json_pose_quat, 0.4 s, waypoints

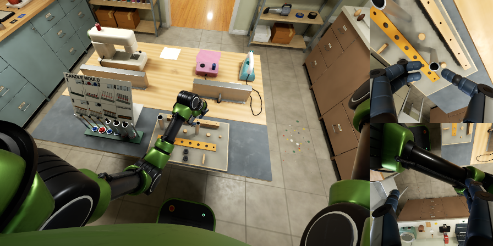R 234 -344 1587, 0 0 -100, 100 0 0, 126, tips 0 -75 146, 12 74 147, -12 74 147. L 571 31 1022, -2 2 -100, 74 -67 -3, 35, tips 0 27 130, 12 -25 131, -12 -25 131. Base. Head 10 59. Camera 102 10 1769, 51 10 -86, 18 -98 0
{"right": {"position": [0.234, -0.344, 1.587], "rotation": [0.001, -0.707, -0.707, 0.002], "gripper": 0.126, "thumb": [0.000, -0.075, 0.146], "index": [0.012, 0.074, 0.147], "middle": [-0.012, 0.074, 0.147]}, "left": {"position": [0.571, 0.031, 1.022], "rotation": [0.012, -0.915, -0.404, 0.005], "gripper": 0.035, "thumb": [0.000, 0.027, 0.130], "index": [0.012, -0.025, 0.131], "middle": [-0.012, -0.025, 0.131]}, "base": [0.000, 0.000, 0.000], "head": [0.182, 1.026]}

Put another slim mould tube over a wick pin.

{"left": {"position": [0.573, 0.022, 1.019], "rotation": [0.009, -0.916, -0.402, 0.003], "middle": [-0.012, -0.026, 0.131]}}
